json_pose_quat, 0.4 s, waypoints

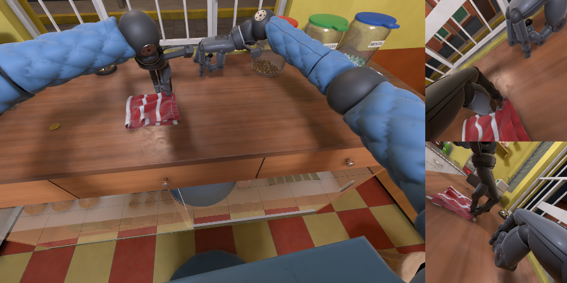R 702 -79 966, 9 39 -91, 22 89 40, 0, tips 23 43 81, 23 47 124, 6 44 75, -13 40 67. L 648 41 950, 0 0 -100, -100 -4 0, 0, tips 17 -38 124, 24 -52 125, 6 -49 125, -13 -47 121. Camera 167 -14 1268, 61 -11 -78, -18 -98 0
{"right": {"position": [0.702, -0.079, 0.966], "rotation": [0.024, 0.119, 0.971, 0.205], "gripper": 0.000, "thumb": [0.023, 0.043, 0.081], "index": [0.023, 0.047, 0.124], "middle": [0.006, 0.044, 0.075], "ring": [-0.013, 0.040, 0.067]}, "left": {"position": [0.648, 0.041, 0.950], "rotation": [0.000, -0.720, 0.694, -0.001], "gripper": 0.000, "thumb": [0.017, -0.038, 0.124], "index": [0.024, -0.052, 0.125], "middle": [0.006, -0.049, 0.125], "ring": [-0.013, -0.047, 0.121]}}

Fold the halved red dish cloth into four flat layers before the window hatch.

{"right": {"position": [0.702, -0.078, 0.966], "rotation": [0.023, 0.117, 0.972, 0.201], "thumb": [0.023, 0.044, 0.081], "index": [0.023, 0.048, 0.124], "middle": [0.006, 0.043, 0.076], "ring": [-0.013, 0.040, 0.068]}, "left": {"position": [0.658, 0.041, 0.960], "thumb": [0.022, -0.074, 0.106], "index": [0.022, -0.029, 0.114], "middle": [0.006, -0.038, 0.119], "ring": [-0.013, -0.047, 0.120]}}
